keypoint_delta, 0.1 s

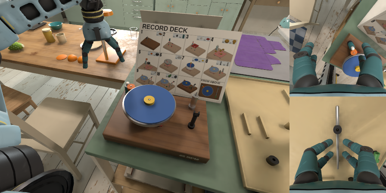R 632 449 185, 0 100 0, -25 0 -97, 23, tips 19 -19 131, 19 20 131, -19 19 131, -19 -20 131. L -152 279 461, 0 100 0, 95 0 31, 112, tips 19 66 131, 19 -66 131, -19 -66 131, -19 66 131. Base. Camera 490, 0 72 70, 100 0 0

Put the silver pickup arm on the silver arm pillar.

R501515500497500491502500510t500503500i500495499m500495499r500504499 L500500500i500500500m500500500 B500500500
